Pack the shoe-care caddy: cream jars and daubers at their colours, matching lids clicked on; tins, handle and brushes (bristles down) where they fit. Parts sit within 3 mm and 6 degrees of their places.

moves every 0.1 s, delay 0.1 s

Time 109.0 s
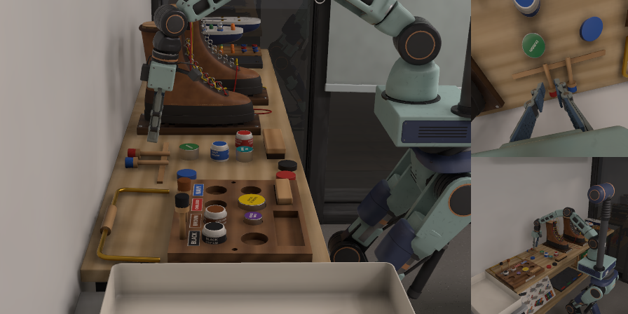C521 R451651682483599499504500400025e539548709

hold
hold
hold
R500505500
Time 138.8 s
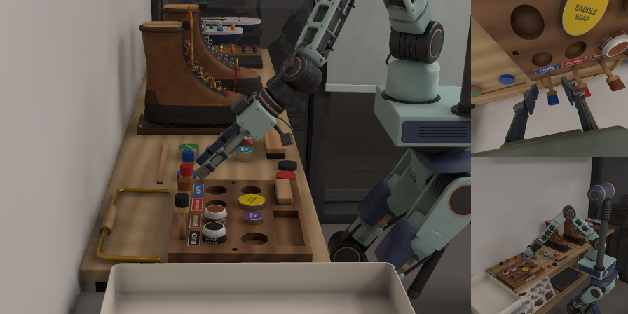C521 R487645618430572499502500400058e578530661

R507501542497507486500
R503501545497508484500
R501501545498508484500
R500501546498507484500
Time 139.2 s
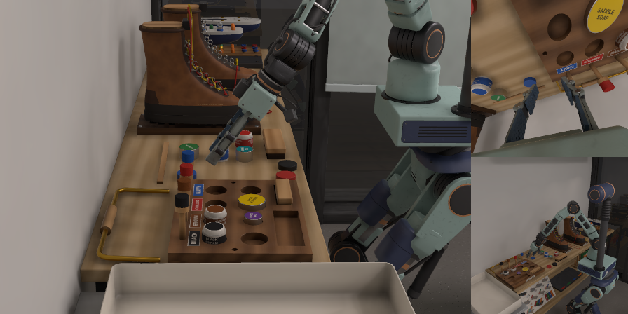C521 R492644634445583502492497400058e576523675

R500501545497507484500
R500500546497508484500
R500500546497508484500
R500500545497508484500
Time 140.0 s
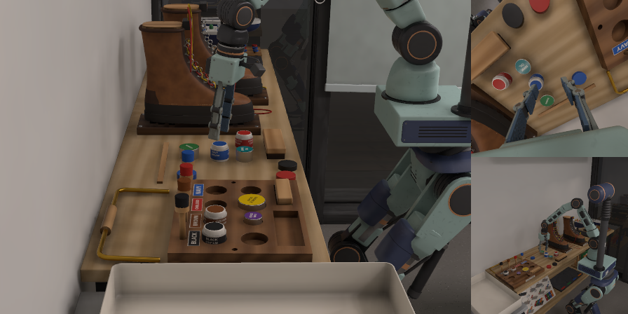C521 R492644674490599501468498405058e563523706

R500510516499503495500
R500511506500501498500
R500507501
hold
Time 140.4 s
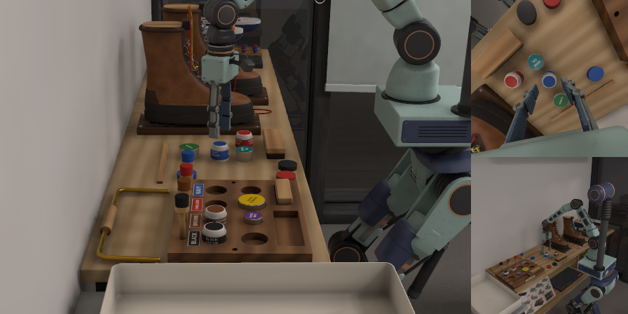C521 R492647682500600500464500407058e558527710

hold
R500505500
R499511500
R499518500
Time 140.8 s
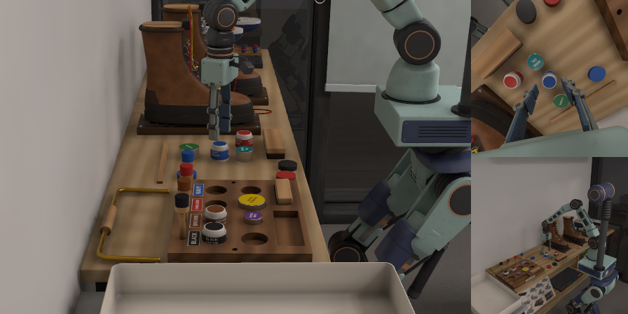C521 R492649682500600500464500407058e557527710

R500523500
R500521500
R500513500
R500506500
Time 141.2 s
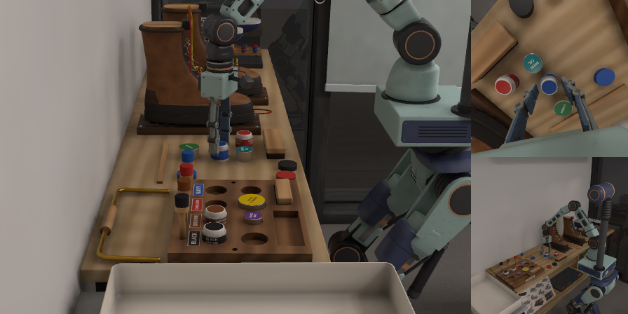C521 R492658682500600500464500407058e553531709

hold
R500500500
R500500500500500500479
hold
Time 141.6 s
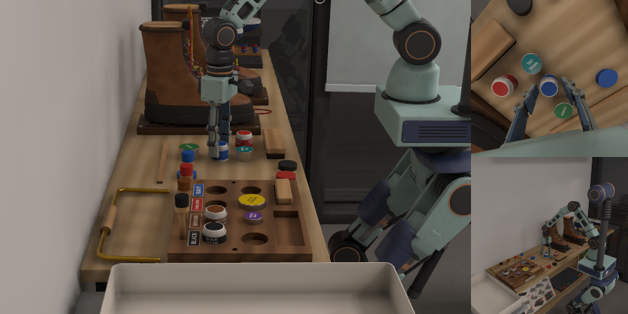C521 R492659682500600500464500407058e552532709

hold
hold
hold
hold
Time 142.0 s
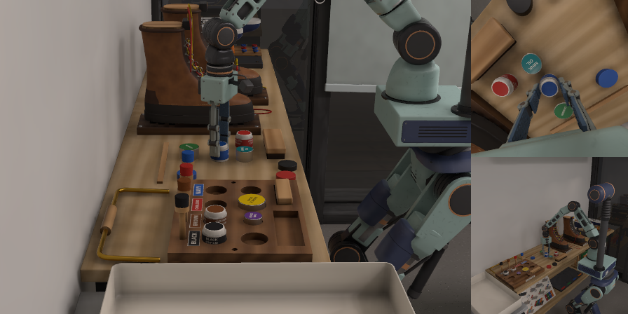C521 R492659682500600500464500407045e552532709

R500500500500500500492
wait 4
R500493500
R500485499
R500473492
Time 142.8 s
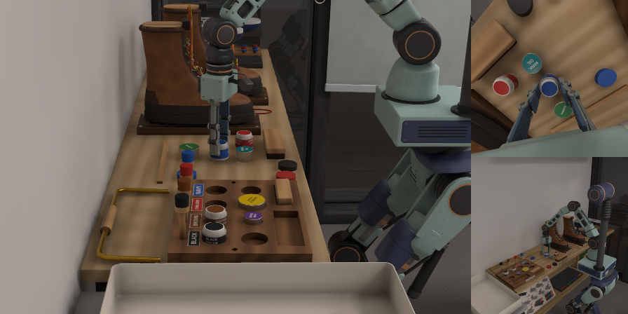C521 R492657682500600500464500407044e553531709

R500465483
R500469468
R500479455e500500484
R499488447e495506480
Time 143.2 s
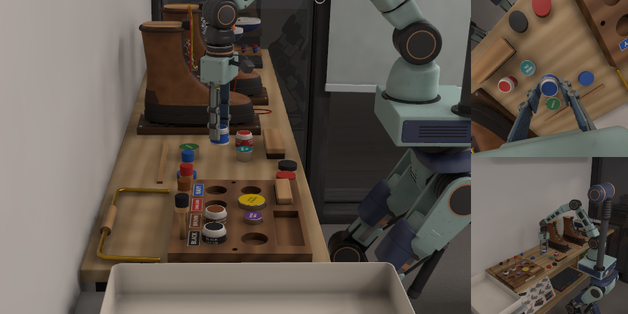C521 R492644672500600500464500407044e558527706

R500494446
R500498445
R499499446
R500501446
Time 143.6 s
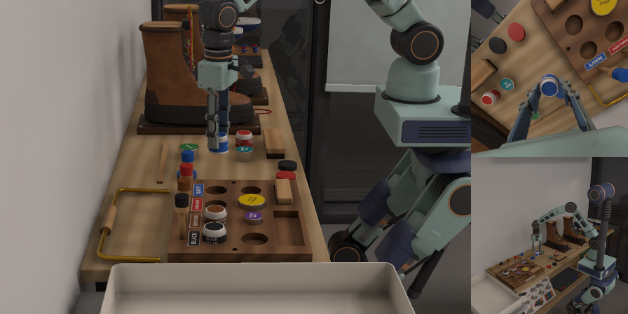C521 R492642648500600501464501407044e555531695

R500503448
R500506449
R500509453
R500512467
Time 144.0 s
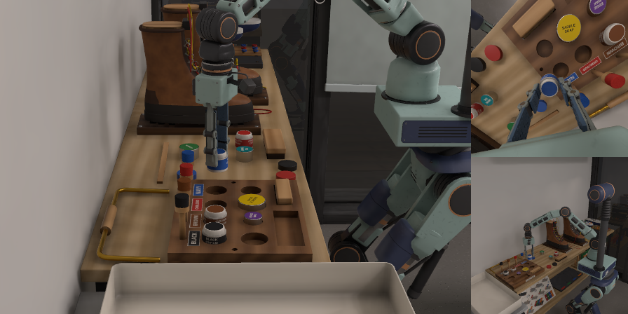C521 R492644625500600501464501407044e551539682

R500513481
R499511492
R499507498
R500504500
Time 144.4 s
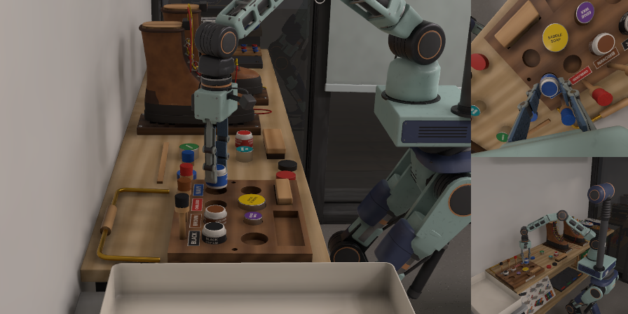C521 R491649617500600501464501407044e549546675

hold
hold
R500499501
hold
R500501500
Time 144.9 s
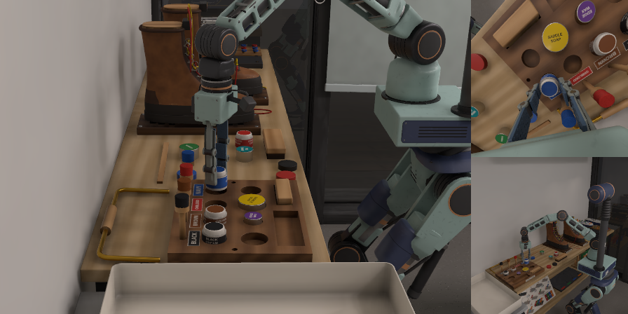C521 R491650617500600501464501407044e548546675

R499503500
R499504500
R500505500
R500505500
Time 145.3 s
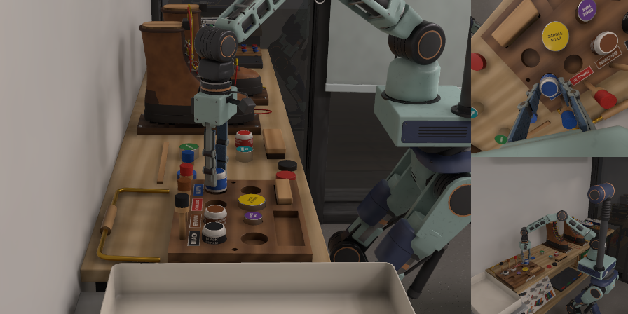C521 R491651617500600501464501407044e548547674

R500505500
R500504500
R500504501
R500505500
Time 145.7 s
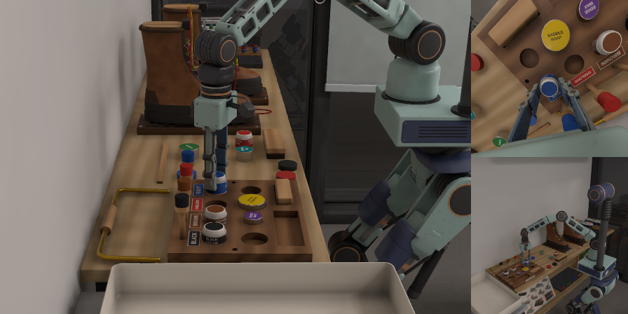C521 R491653617500600501464501407044e547547674

R500505500e497503502
R500504500
R500503500
R500502500
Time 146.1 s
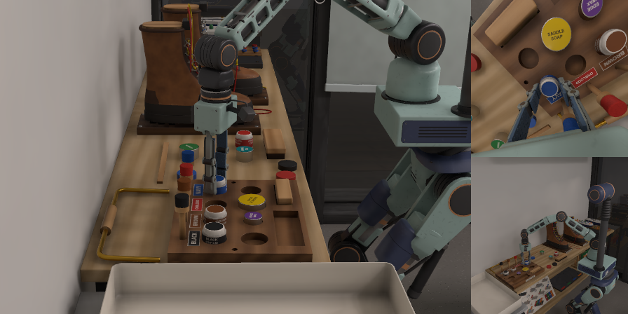C521 R491656617500600501464501407044e547549674

hold
hold
hold
R500501500500500500510
hold
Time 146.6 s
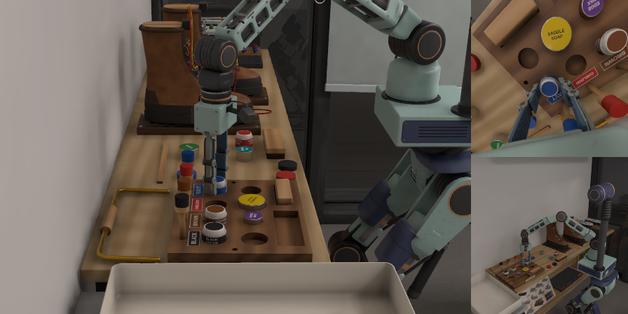C521 R491656617500600501464501407044e546549674

hold
hold
R500499500
R500494500
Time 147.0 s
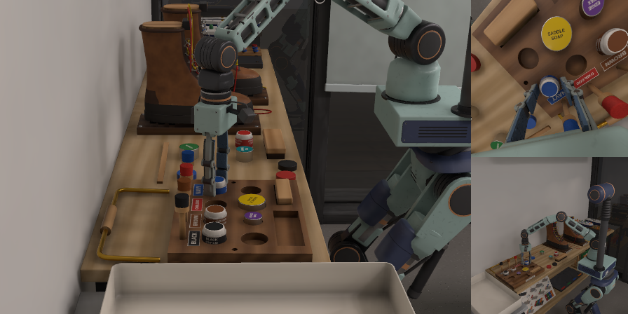C521 R491656617500600501464501407055e546549674

R500487502
R502479511
R505477522500500500503
R507481536
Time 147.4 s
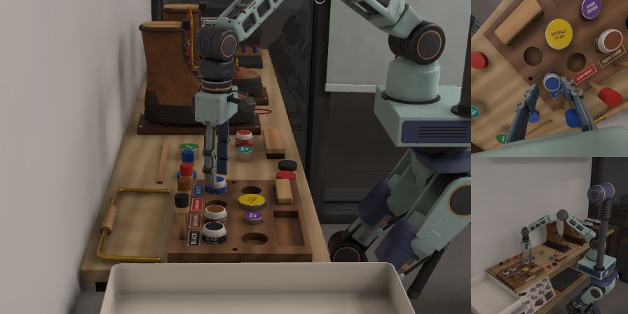C521 R492649620500600500464500407055e548545676

R508489547
R509494550
R510497551
R510498551
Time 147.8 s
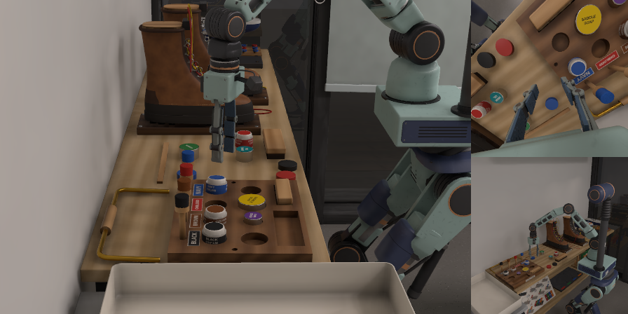C521 R496645641499600500464500407058e554533689

R509499551e513484529
R509499550
R509500552
R510500550
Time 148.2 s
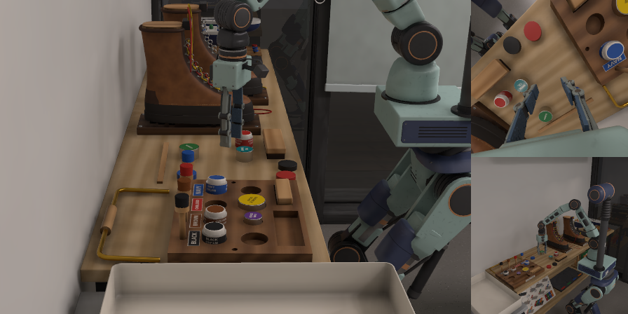C521 R500644664499600500464500407058e560525701

R510501550
R510502552
R509503551
R508504546
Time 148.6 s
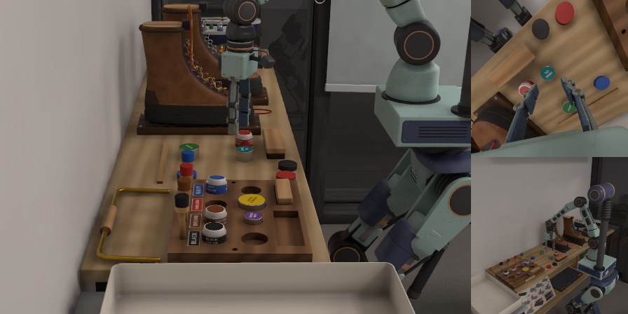C521 R504645686500600500464500407058e567520710

R507505542
R506507530
R504507517
R501505508
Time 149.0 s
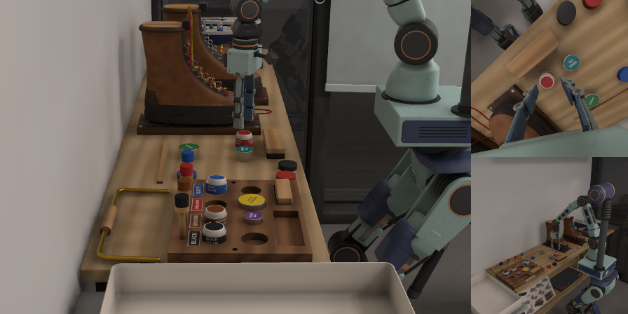C521 R507648702500600500464500407058e571519716

hold
hold
hold
R500505499
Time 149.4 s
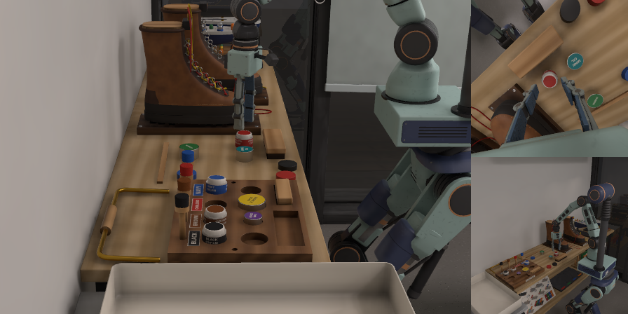C521 R507648703500600500464500407058e571519717

R500510499
R500518500
R501522500
R501520499e487508505
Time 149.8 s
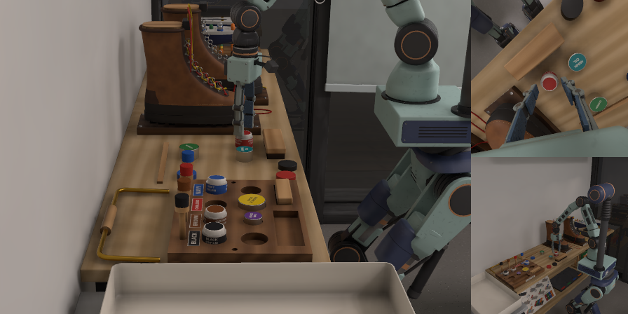C521 R507654703500600500464501407058e568521717

R500512500e491506505
R500506501e496503501
hold
hold
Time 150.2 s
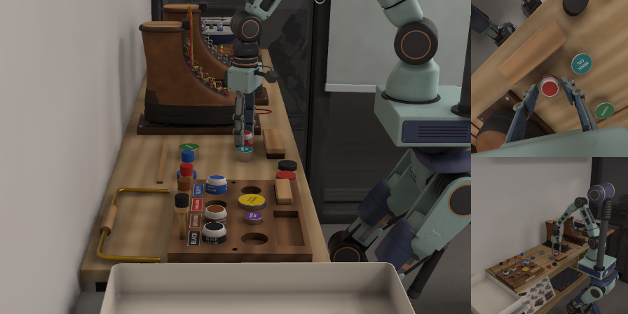C521 R507659703500600500464501407058e564523718

R499499500500500500479
hold
hold
hold
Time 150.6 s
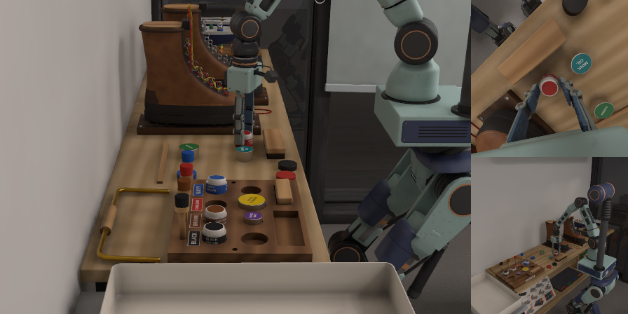C521 R507659703500600500464501407046e564523718

hold
hold
hold
hold
R500494500
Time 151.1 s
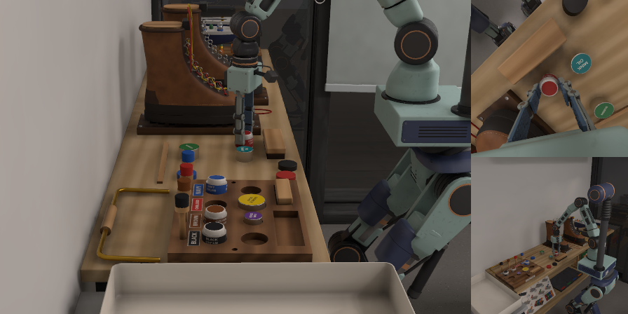C521 R507659703500600500464500407044e564523718

R500486499
R500473495
R498464488
R496465474
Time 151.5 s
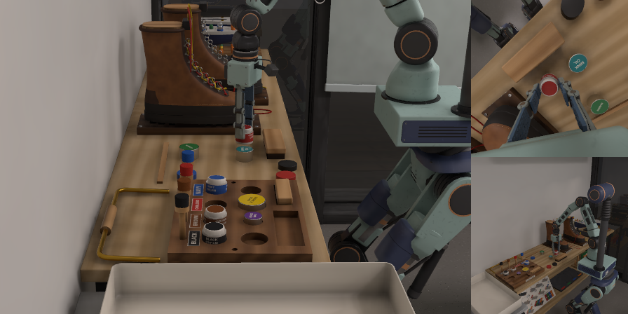C521 R507653702500600500464500407044e568521718

R494474460
R493483452
R493490450
R492495448499500500500
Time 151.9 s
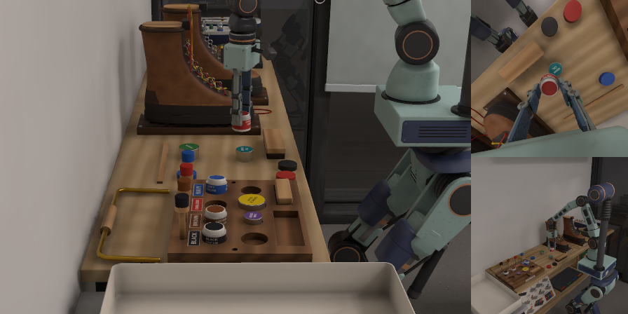C521 R505641687500600501464501407044e571518711

R492498448
R492499447
R492500448
R492500448e483515480
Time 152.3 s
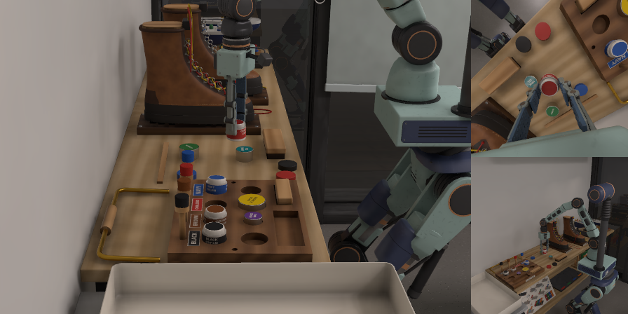C521 R501639664501600501464501407044e564522702

R492500449
R492500449
R492500447
R492500449
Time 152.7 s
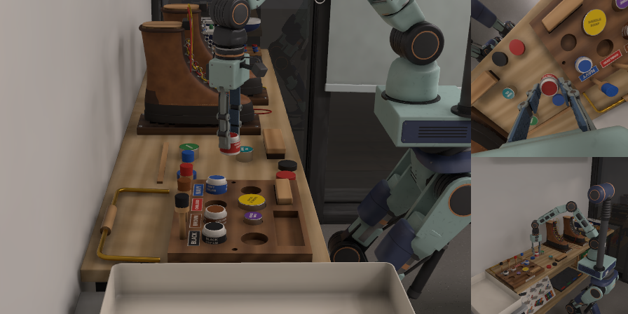C521 R498639640501600501464501407044e557530692

R492500448
R492503448
R492505448
R493510453
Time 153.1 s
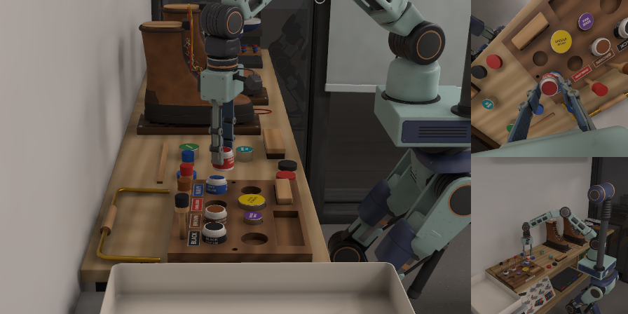C521 R494640617501600501464501407044e551541677

R493514458
R495517472
R497516485
R499511495
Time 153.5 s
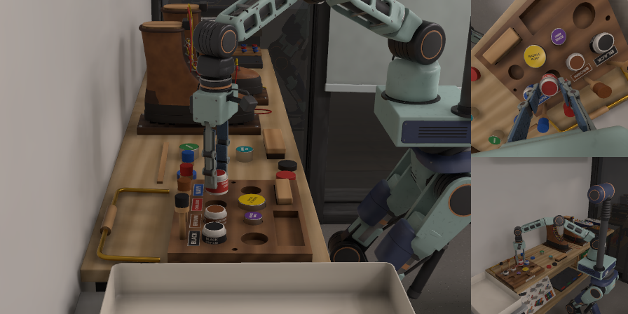C521 R492646600501600501464501407044e548556663

R500507499
hold
hold
hold
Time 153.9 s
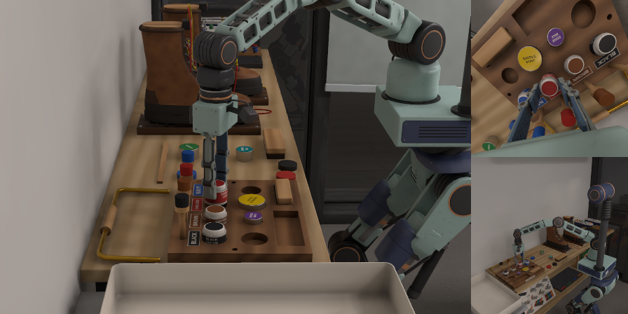C521 R491650599500600500464500407044e548558662

hold
R500500500
R499502500
R499503500
R499504500
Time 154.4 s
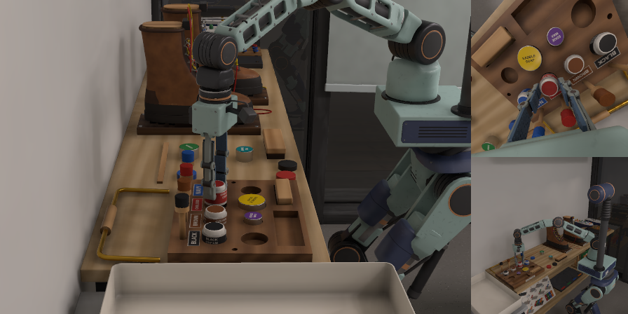C521 R491650599500600500464500407044e547558662

R500504500
R500504500
R500504501
R500505501
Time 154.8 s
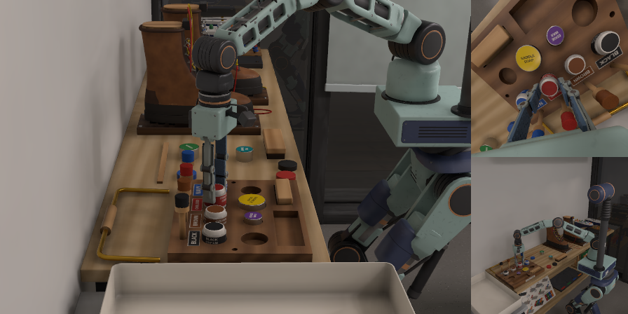C521 R491652599500600500464500407044e547559662

R500505500
R500504500
R500504500
R500505500
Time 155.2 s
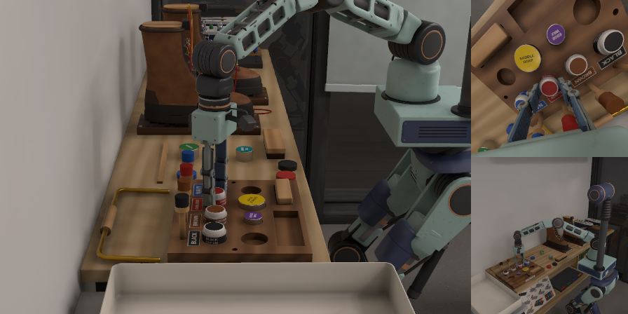C521 R491654599500600500464500407044e547560662

R500504500
R500502500
hold
hold
R500500500500500500510
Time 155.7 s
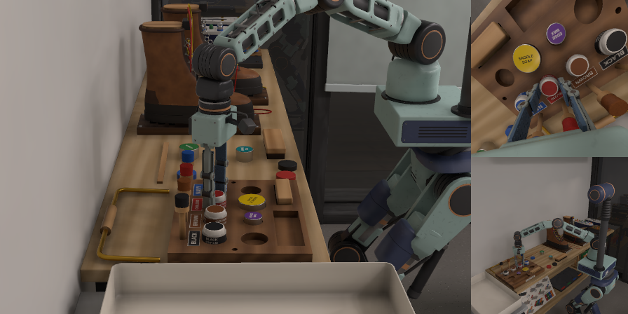C521 R491656599500600500464500407044e547560662

hold
hold
hold
R500497500
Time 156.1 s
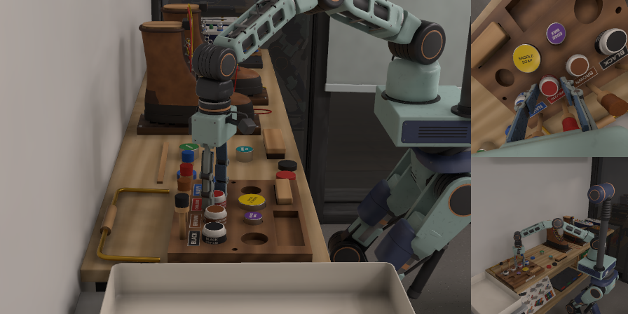C521 R491656599500600500464500407055e547560662

R500491500
R504483505500501500500e502487509
R511476513500502500500
R519476524500504500504
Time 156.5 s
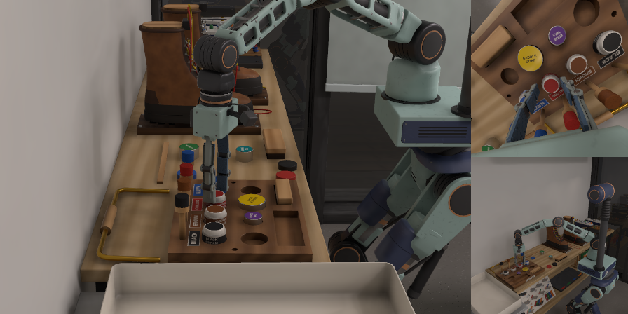C521 R492650600500600500463500407055e547558663

R527484535500505500500
R531492541500506500500
R533496542500506499500
R534498543501506499500
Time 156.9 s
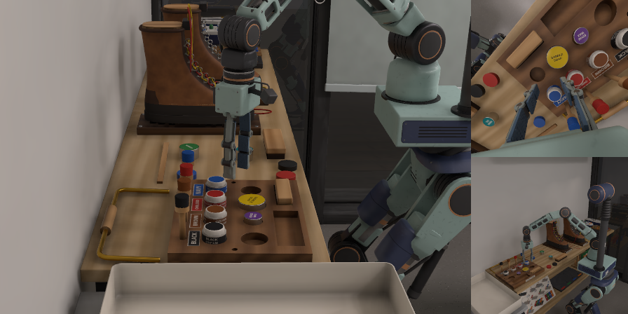C521 R504644616499600500456499410055e554539675

R534500543501506499500
R533501542501506499500
R532502541501506499500
R531504540501506499500
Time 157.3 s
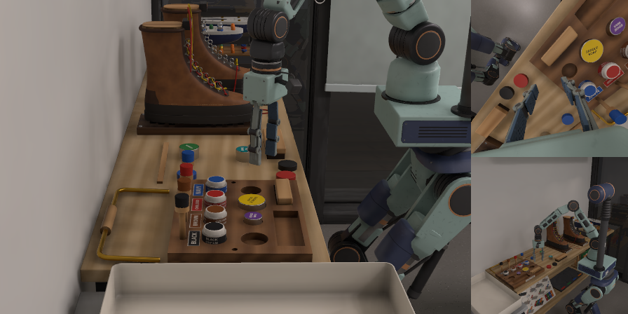C521 R519644634499600500447499415059e566524687

R529505538500506499500
R524507531500504499500
R515508518501502499500
R507508509
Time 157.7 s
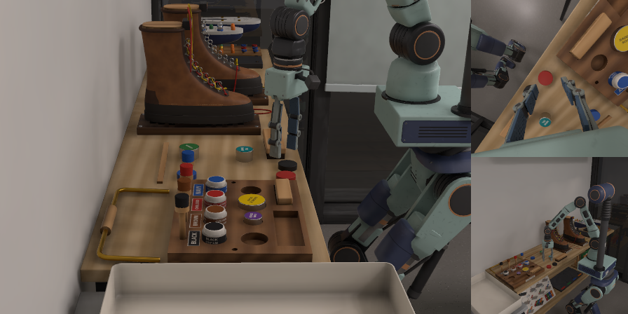C521 R530647649499600499441499419059e577517694

R503504503
hold
hold
R500500500
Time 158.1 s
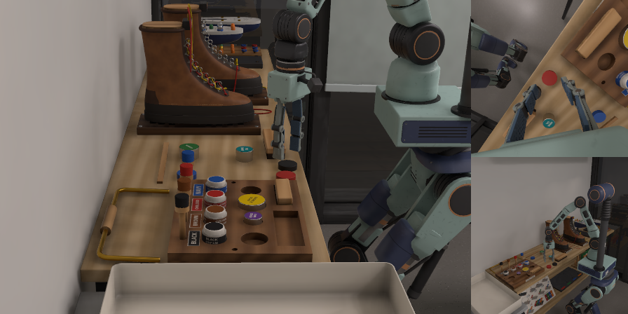C521 R532648651500600500441500419059e577517694

R500502500
R500506500
R500513500e489505499
R500519500500501500500
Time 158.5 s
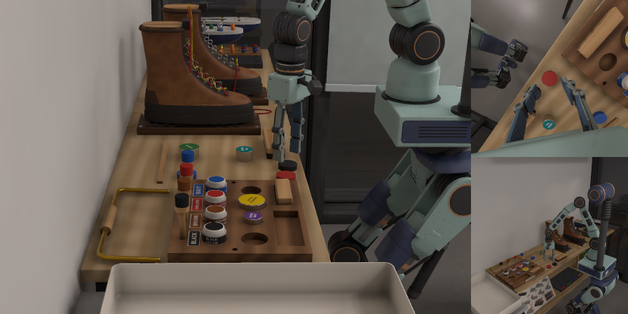C521 R532650651500600500441500419059e576517694

R500524500
R500524500
R500521500
R500515500
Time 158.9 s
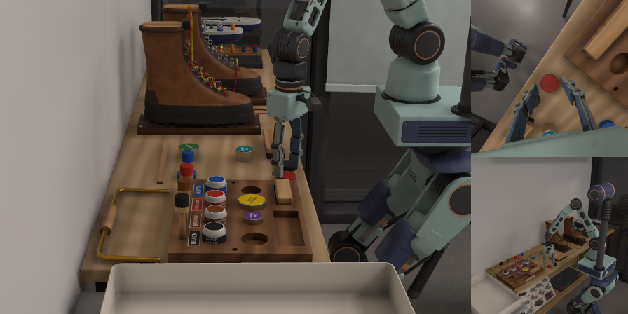C521 R532660651500600501440501420059e569521691

R500508500
hold
hold
R500500500500500500476
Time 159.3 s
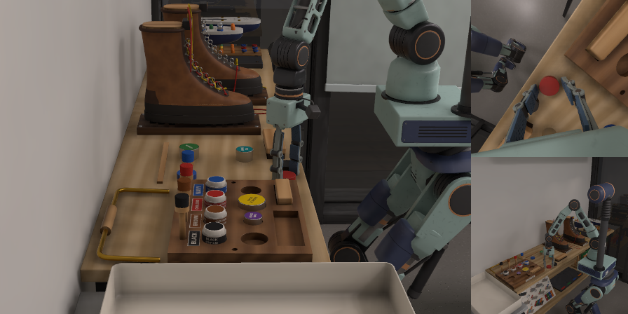C521 R532663651500600500440500420059e567523690

R500500500
hold
hold
hold
